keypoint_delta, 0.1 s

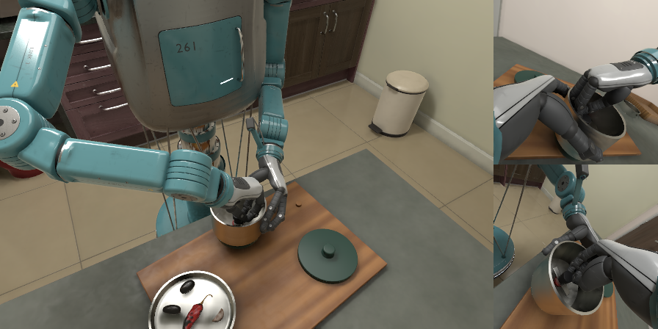R -5 562 414, 2 100 0, 84 -2 54, 0, tips 9 46 121, 24 55 124, 5 54 124. L 5 558 422, -66 34 -66, -71 -1 70, 96, tips 16 23 118, 21 -98 126, 4 -96 127. Base. Camera 633, 0 70 71, 100 0 0

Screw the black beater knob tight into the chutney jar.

R503498498495500500495500500t509517493i498490496m500491495 L500500499507501491501499501t497487504i500508501m500505500
